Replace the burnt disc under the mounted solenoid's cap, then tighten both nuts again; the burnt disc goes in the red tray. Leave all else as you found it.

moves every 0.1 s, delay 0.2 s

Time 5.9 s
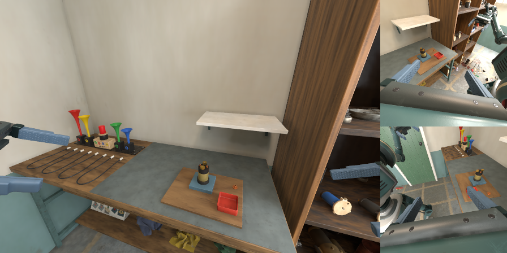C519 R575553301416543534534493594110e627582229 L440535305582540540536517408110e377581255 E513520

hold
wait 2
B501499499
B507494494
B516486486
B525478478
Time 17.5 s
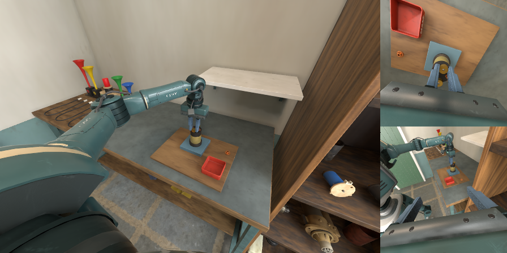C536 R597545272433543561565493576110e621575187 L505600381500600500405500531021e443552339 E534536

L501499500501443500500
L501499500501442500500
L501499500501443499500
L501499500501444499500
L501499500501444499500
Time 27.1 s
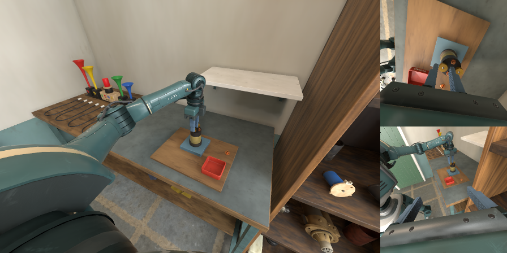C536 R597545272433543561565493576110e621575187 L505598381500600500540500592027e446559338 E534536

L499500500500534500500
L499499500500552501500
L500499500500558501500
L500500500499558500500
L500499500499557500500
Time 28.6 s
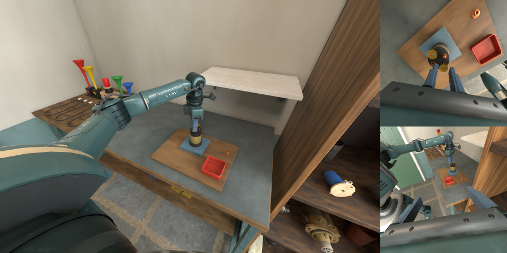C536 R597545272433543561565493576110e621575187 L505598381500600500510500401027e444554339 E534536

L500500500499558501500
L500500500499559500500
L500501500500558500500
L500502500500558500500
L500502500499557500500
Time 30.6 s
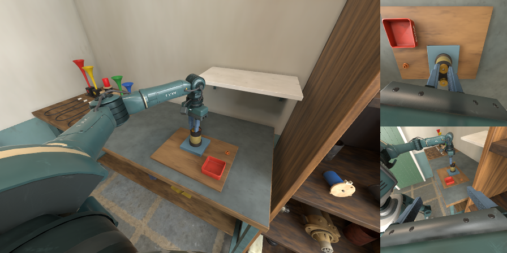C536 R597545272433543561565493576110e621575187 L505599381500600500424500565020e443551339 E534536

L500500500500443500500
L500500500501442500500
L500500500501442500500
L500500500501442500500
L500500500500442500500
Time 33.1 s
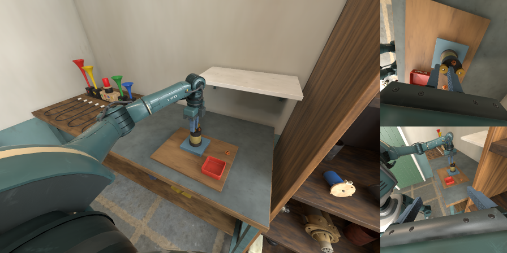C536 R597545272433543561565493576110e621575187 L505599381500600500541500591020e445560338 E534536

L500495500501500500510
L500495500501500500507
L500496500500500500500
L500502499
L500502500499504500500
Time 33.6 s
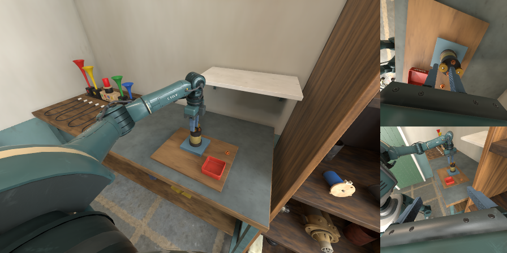C536 R597545272433543561565493576110e621575187 L505598382500600501540499592027e445559338 E534536

L500500499500523500500
L500499499500544500500
L500499500500555500500
L499500501499558501500
L499500500499558501500
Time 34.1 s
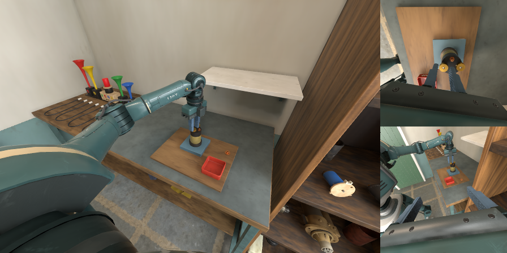C536 R597545272433543561565493576110e621575187 L505598381500600500581499559027e445558338 E534536

L500500500500557500500
L500500500500557500500
L500500500499558500500
L500500500499558500500
L500500500500557500500
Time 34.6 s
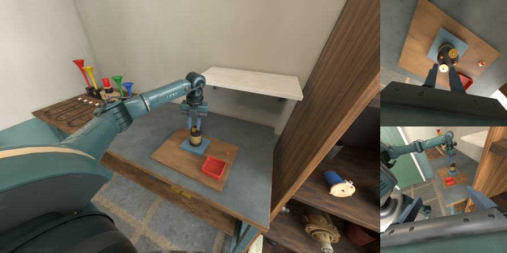C536 R597545272433543561565493576110e621575187 L505598381500600500592500460027e444556339 E534536

L500500499500558500500
L500500500499558500500
L500500500499557500500
L500500500500558500500
L500500500500558500500
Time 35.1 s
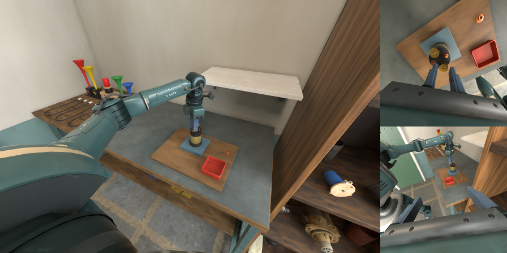C536 R597545272433543561565493576110e621575187 L505598381500600500513500401027e444554339 E534536

L500500500499558500500
L500500500499558500500
L500500500500558500500
L500501500500557500500
L500502500500557500500
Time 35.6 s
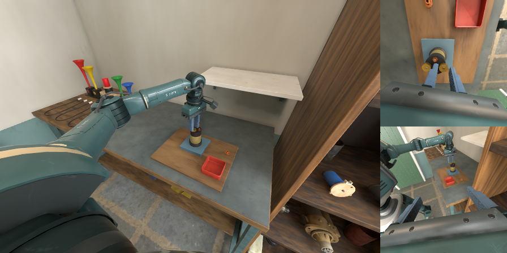C536 R597545272433543561565493576110e621575187 L505598381500600500421500439027e443552339 E534536

L500503500499558500500
L500503500499558501500
L500502500500558501500
L500501500500554500500
L500501500500535500500
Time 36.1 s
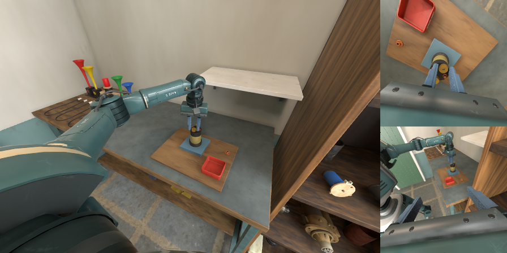C536 R597545272433543561565493576110e621575187 L505599381500600500407500537027e443551339 E534536

L500501500500514500500
L500500500
hold
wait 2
L500500500500500500473
hold
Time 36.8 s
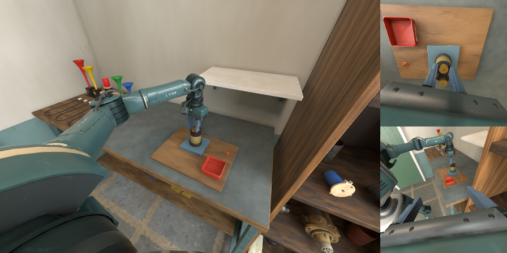C536 R597545272433543561565493576110e621575187 L505599381500600500423500564027e443551339 E534536

hold
hold
L500500500500487500500
L500500500500465500500
L500500500500449500500
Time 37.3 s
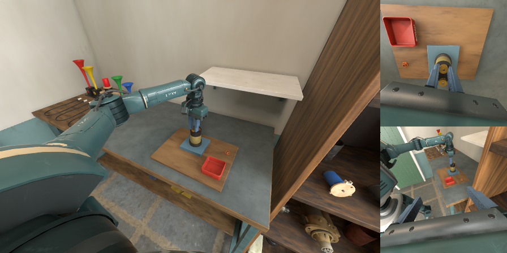C536 R597545272433543561565493576110e621575187 L505599381500600500422500563021e443551339 E534536

L500500500500444500500
L500500500501442500500
L500500500501442500500
L500500500501441500500
L500500500501441499500
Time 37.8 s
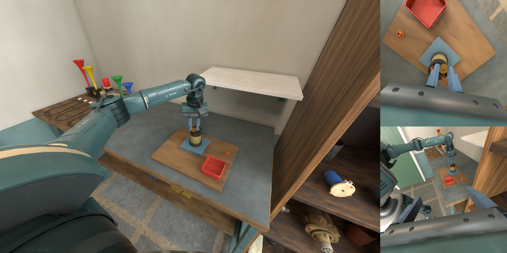C536 R597545272433543561565493576110e621575187 L505599381500600500401500486021e443552339 E534536

L500500500501442499500
L500500500501442499500
L500500500501442500500
L499500500501442500500
L499499500501442500500
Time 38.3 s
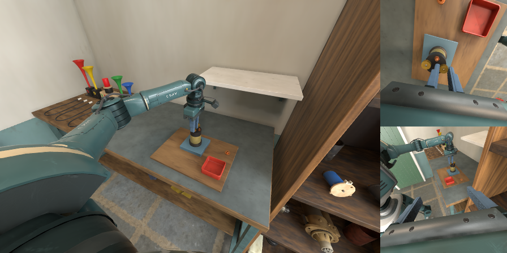C536 R597545272433543561565493576110e621575187 L505599381500600500474500404021e444554339 E534536

L499499500501442500500
L500499500501442500500
L500499500501442500500
L500499500501442500500
L500499500501442500500
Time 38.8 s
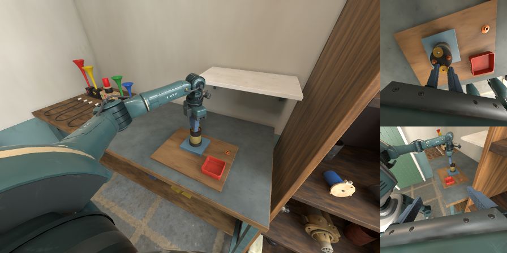C536 R597545272433543561565493576110e621575187 L505599381500600500570499429021e444556338 E534536

L500499500501442500500
L500499499500442500500
L500499499500441500500
L500498499500441500500
L500497500500442500500
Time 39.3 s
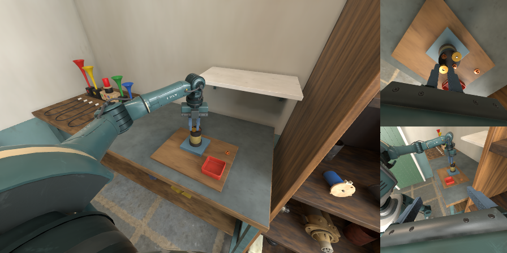C536 R597545272433543561565493576110e621575187 L505599381501600500597499525021e444558338 E534536

L500496500500443500500
L500495500501454500500
L501495500500477500500
L501495500500493500500
hold
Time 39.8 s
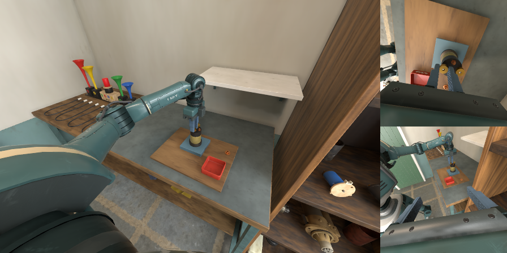C536 R597545272433543561565493576110e621575187 L505599381500600500539500592021e445560338 E534536

hold
L501495500501500500510
L501495500501500500506
L499499499
hold
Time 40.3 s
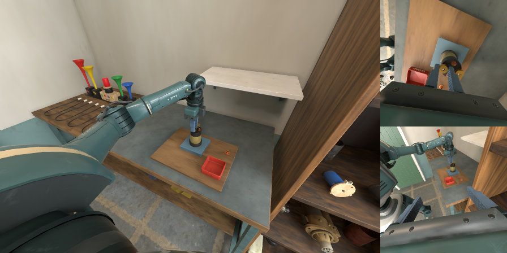C536 R597545272433543561565493576110e621575187 L505598381500600501536499593028e446559338 E534536

L499502500499513500500
L500500500499535500500
L500499500500551500500
L500499500500557500500
L499500500500558501500
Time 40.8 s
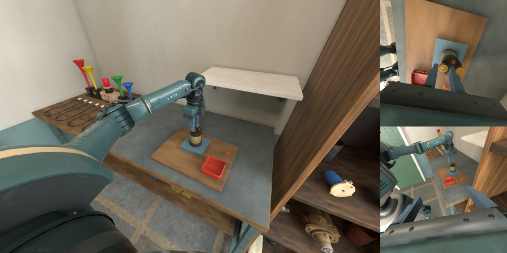C536 R597545272433543561565493576110e621575187 L505598381500600500564500577027e445558338 E534536

L500500500499558501500
L500500500499558500500
L500500500499559500500
L499500500500558500500
L500500500500558500500
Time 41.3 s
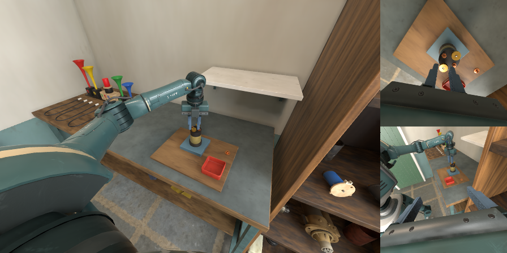C536 R597545272433543561565493576110e621575187 L505597381500600500599500483027e444556339 E534536

L500500500500558500500
L500500500499558500500
L500500500499558500500
L500500500499557500500
L500500500500558500500
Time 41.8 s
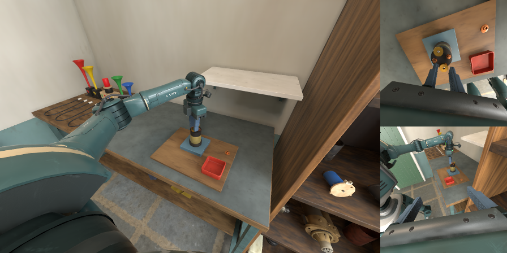C536 R597545272433543561565493576110e621575187 L505597381500600500534500406027e444554339 E534536

L500500500500558500500
L500500500500558500500
L500500500499558500500
L500500500499558500500
L500500500500558500500
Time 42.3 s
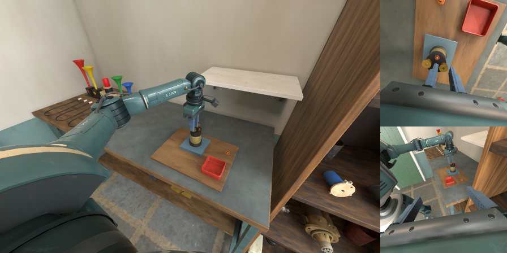C536 R597545272433543561565493576110e621575187 L505597381500600500436500423027e443552339 E534536

L500500500500558500500
L500500500500558501500
L500500500499559501500
L500500500499558500500
L500502500500545500500
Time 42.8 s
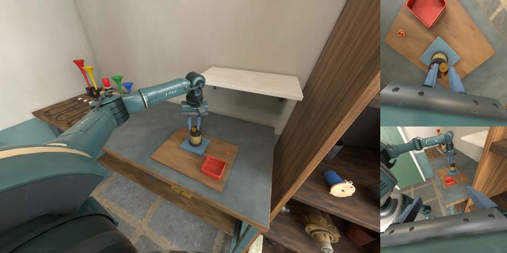C536 R597545272433543561565493576110e621575187 L505598381500600500401500517027e443551339 E534536

L500505500500523500500
L500506500
L500504500
hold
hold
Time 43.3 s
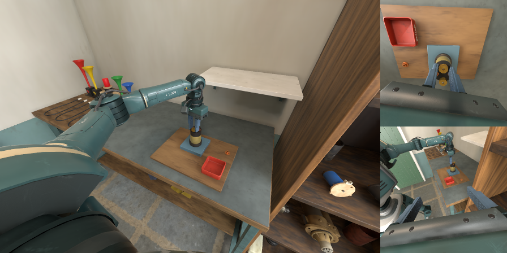C536 R597545272433543561565493576110e621575187 L505599381500600500423500564027e443551339 E534536

L500500500500500500473
hold
hold
hold
L500500500500496500500
L500500500500477500500
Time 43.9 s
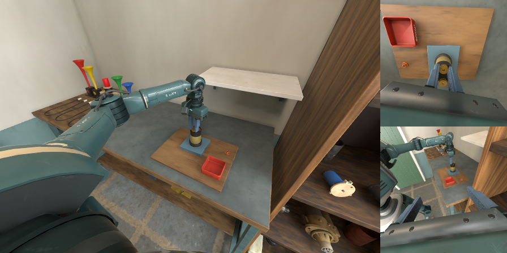C536 R597545272433543561565493576110e621575187 L505599381500600500423500564021e443551339 E534536

L500500500501457500500
L500500500501446500500
L500500500501444500500
L500500500500444500500
L500500500500444500500
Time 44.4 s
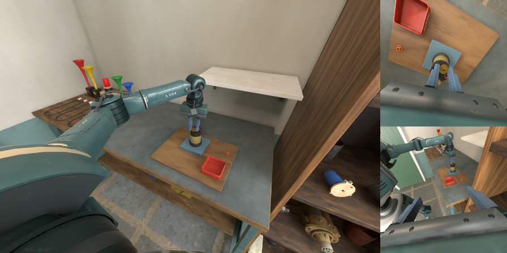C536 R597545272433543561565493576110e621575187 L505599381500600500400500507021e443552339 E534536

L500500500501443500500
L500499500501443500500
L500499500501443500500
L500499500501444500500
L500499500501444500500
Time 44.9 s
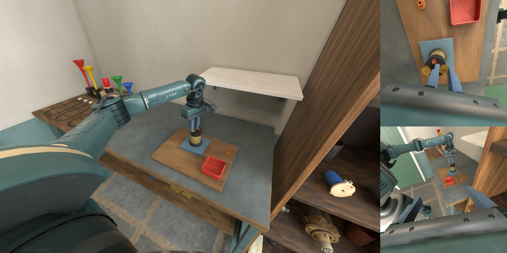C536 R597545272433543561565493576110e621575187 L505599381500600500441500419020e444554339 E534536

L500499500501444499500
L500499500501443499500
L500499500501443500500
L500499500501444500500
L500499500501444500500
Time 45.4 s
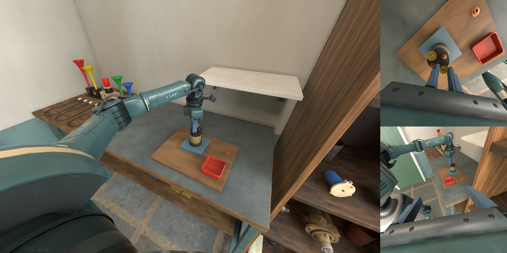C536 R597545272433543561565493576110e621575187 L505599381500600500538500407020e444555338 E534536

L500499500501444500500
L500499500501444500500
L500499500501443500500
L500499500500443500500
L500499500500444500500
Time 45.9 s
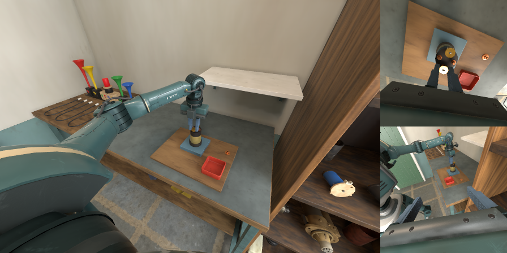C536 R597545272433543561565493576110e621575187 L505599381500600500599500483020e444557338 E534536

L500499500501444500500
L500499500501443500500
L500499500500443500500
L500498500500443500500
L500497500501444500500
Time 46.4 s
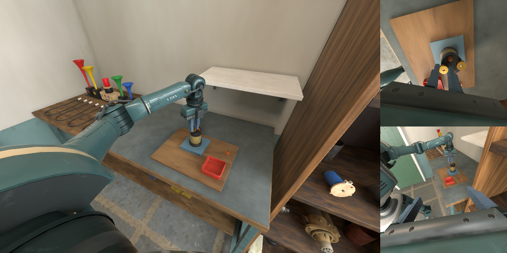C536 R597545272433543561565493576110e621575187 L505599381500600500566500575020e445559338 E534536

L500496500501444500500
L500496500500448500500
L500499500500466500500
L500500500500486500500
hold
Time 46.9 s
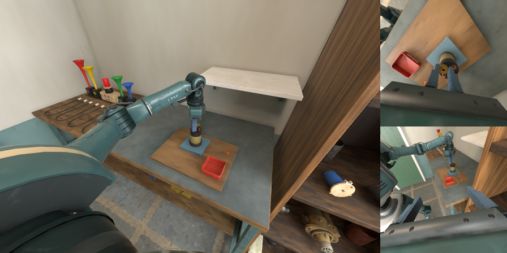C536 R597545272433543561565493576110e621575187 L505598381500600500477500597020e446561338 E534536

hold
L500492500500503500500
L497486501500509500500
L486486503500525500500
L473494505499541500500
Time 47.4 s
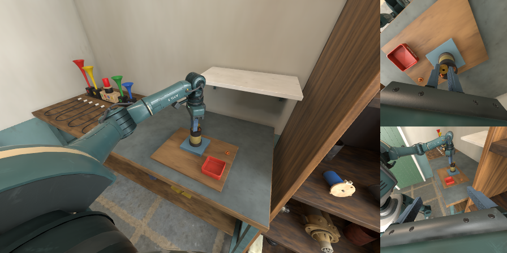C536 R597545272433543561565493576110e621575187 L505596381500600500475500597020e446560338 E534536

L466502507499550500500
L466510506499553500500
L472519505500554500500
L477526504500554500500
L480533504500555501500
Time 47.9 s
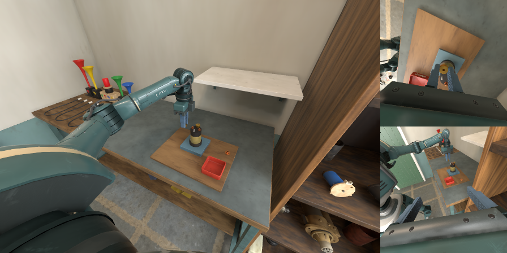C536 R597545272433543561565493576110e621575187 L492595384500600500542500591020e436558336 E534536

L483536503500554501500
L485538502500554500500
L485538502499553500500
L488535502499549500500
L493530502500541500500
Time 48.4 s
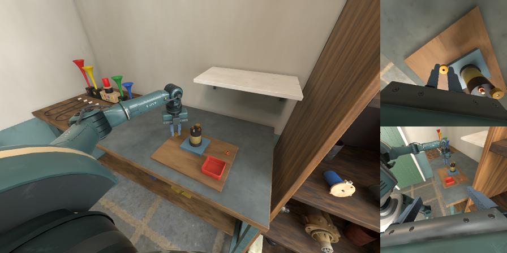C536 R597545272433543561565493576110e621575187 L481614386500600500600500507020e427561332 E534536

L496523501500527499500
L499515500500511500500
L500507500500503500500
hold
hold
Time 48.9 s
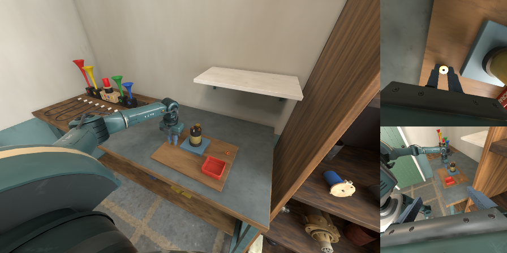C536 R597545272433543561565493576110e621575187 L478627386500600500591500458020e427564331 E534536

L500499500500500500510
hold
L500498500
L500497500500501500500
L501489500500510500500
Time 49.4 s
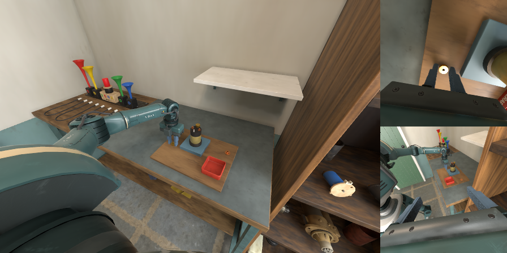C536 R597545272433543561565493576110e621575187 L478627386500600500590500457030e427564331 E534536

L503480500500521500500
L507473501500535500500
L511470501500547500500
L513470502499553500500
L513469502499555500500
